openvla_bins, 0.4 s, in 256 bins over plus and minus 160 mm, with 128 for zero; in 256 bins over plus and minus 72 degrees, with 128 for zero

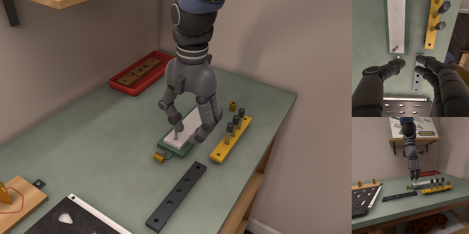R 27 26 668, -2 78 62, 84 35 -41, 24, tips 0 -24 176, 15 23 177, -15 23 177. Base. Camera 1403, 4 -78 -62

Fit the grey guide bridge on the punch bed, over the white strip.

118 187 96 128 128 128 22 128 128 128 128 128 128 128 128 128 128 128 128
